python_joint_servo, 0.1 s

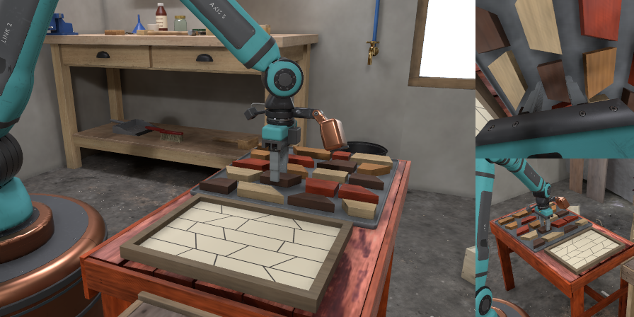R joints -25 21 114 0 45 29, 678 288 595, 0 -1 -100, 6 100 -1, 42. Camera 939 -603 926, -36 88 -30, 93 38 -1
arm.servo_j([-0.437, 0.372, 1.982, -0.007, 0.788, 0.504])
arm.gripper.move(0.042)

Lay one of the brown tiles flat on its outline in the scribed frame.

arm.servo_j([-0.436, 0.346, 1.971, -0.007, 0.824, 0.502])
arm.gripper.move(0.033)
